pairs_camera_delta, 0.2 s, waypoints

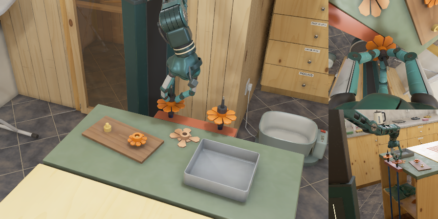R 23 -42 1149, -29 73 62, -92 -40 5, 21, tips 0 -18 152, 16 9 152, -16 9 152. Base. Camera 1576, 1 -82 -57

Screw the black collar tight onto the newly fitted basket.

position x=-1 y=-1 z=-1 rotation rx=-0.7 ry=+22.9 rz=+16.0 grip=-15 thumb thumb_x=+0 thumb_y=+21 thumb_z=-11 index index_x=-26 index_y=-15 index_z=-18 middle middle_x=+26 middle_y=-15 middle_z=-18 | base forward=+0 left=+0 turn_left=+0.0
